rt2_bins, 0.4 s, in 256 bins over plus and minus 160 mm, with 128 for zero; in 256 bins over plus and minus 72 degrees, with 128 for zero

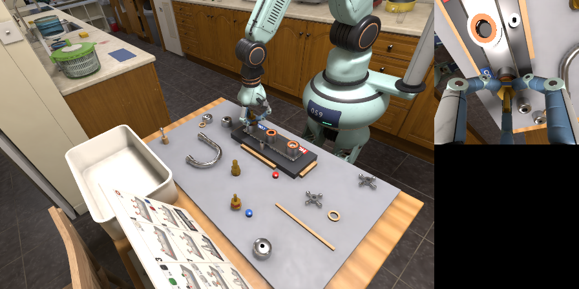R 402 -99 951, 0 0 -100, 67 -74 0, 20, tips 0 -18 131, 16 8 132, -15 9 132. Base. Camera 895 406 1472, -41 -63 -66, -77 62 -12

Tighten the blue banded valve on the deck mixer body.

0 128 128 128 128 129 39 246 128 128 128 127 128 128 128 127 128 128 128 128
